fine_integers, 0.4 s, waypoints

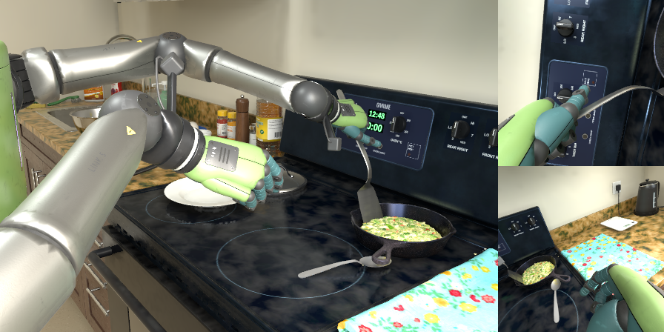R 486 -110 226, 25 70 -67, 94 -34 0, 40, tips 15 9 124, 15 84 125, 7 44 75, -10 41 66, -22 39 60. L 774 323 174, 12 70 -70, -97 -6 -23, 0, tips 64 -96 80, 22 -47 61, 5 -45 55, -12 -42 48, -29 -45 52. Camera 398 -792 468, 12 95 -30, 99 -13 0
48570,-10978,22644,-20544,-14446,-9089,3951,1500,929,12432,1490,8406,12532,655,4353,7450,-985,4059,6591,-2175,3893,5963,77358,32286,17350,-18326,15707,5136,0,6418,-9592,7959,2235,-4724,6062,466,-4538,5500,-1231,-4227,4838,-2909,-4503,5234

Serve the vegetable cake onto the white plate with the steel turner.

48645,-10977,22606,-20553,-14443,-9078,3968,1518,993,12431,1494,8459,12528,653,4354,7461,-988,4060,6512,-2155,3895,5973,76555,33722,12798,-20044,16119,2227,0,6462,-9531,8013,2296,-4807,5825,498,-4677,5301,-1226,-4339,4683,-2915,-4549,5282
